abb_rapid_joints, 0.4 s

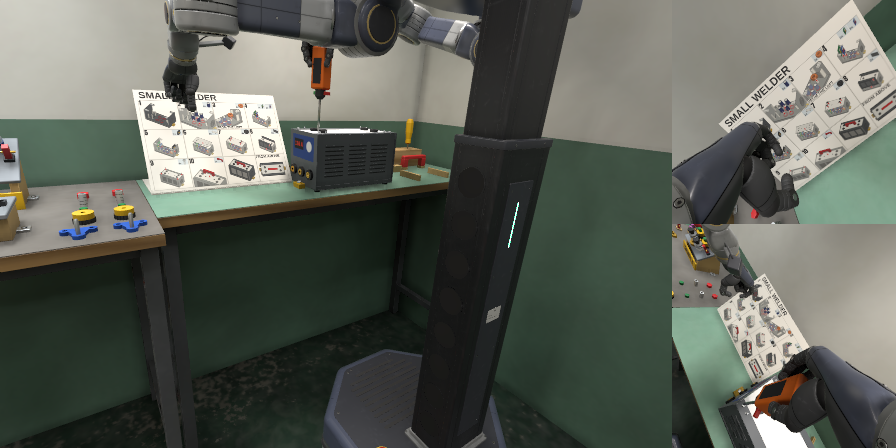R joints -8 108 -72 93 72 -99 67, 371 141 1180, 3 -7 -100, 87 49 0, 34, tips 17 23 124, 21 71 125, 4 73 126, -13 72 122, -28 69 109. L joints 88 90 -86 91 91 -57 -2, 482 455 1037, 0 0 -100, -100 8 0, 16, tips 17 -25 106, 17 -69 107, 7 -43 74, -10 -41 66, -21 -39 60. Torso joints 606. Base. Camera -550 689 1104, 78 -53 -34, -55 -83 5
T_ROB_R: MoveAbsJ [-7.9,107.6,-71.9,92.6,71.8,-98.6,67.3], vmax, fine, tool0;
T_ROB_R: g_MoveTo 34.3;
T_ROB_R: Set_thumb [17.1,22.6,124.0];
T_ROB_R: Set_index [21.1,70.9,125.4];
T_ROB_R: Set_middle [4.0,72.9,125.8];
T_ROB_R: Set_ring [-13.4,71.8,121.9];
T_ROB_R: Set_little [-28.0,68.7,109.2];
T_ROB_L: MoveAbsJ [88.0,89.8,-85.9,90.8,90.9,-57.1,-2.1], vmax, fine, tool0;
T_ROB_L: g_MoveTo 15.9;
T_ROB_L: Set_thumb [17.1,-25.1,106.3];
T_ROB_L: Set_index [17.1,-68.8,107.4];
T_ROB_L: Set_middle [6.5,-43.2,73.8];
T_ROB_L: Set_ring [-9.9,-40.5,65.7];
T_ROB_L: Set_little [-21.2,-38.7,59.9];
Set_torso [605.7];
Set_base [0.0,0.0,0.0];

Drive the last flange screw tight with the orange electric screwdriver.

T_ROB_R: MoveAbsJ [-7.8,106.9,-72.0,92.0,71.8,-98.0,66.9], vmax, fine, tool0;
T_ROB_R: g_MoveTo 19.3;
T_ROB_R: Set_thumb [15.5,54.6,113.0];
T_ROB_R: Set_index [20.6,52.5,119.6];
T_ROB_R: Set_middle [4.9,61.4,121.8];
T_ROB_R: Set_ring [-12.0,65.8,120.8];
T_ROB_R: Set_little [-27.9,69.0,109.1];
T_ROB_L: g_MoveTo 16.1;
T_ROB_L: Set_thumb [17.0,-25.1,106.3];
T_ROB_L: Set_index [16.9,-68.9,107.3];
T_ROB_L: Set_middle [6.5,-43.5,73.6];
T_ROB_L: Set_ring [-10.0,-40.7,65.1];
T_ROB_L: Set_little [-20.9,-38.6,59.8];
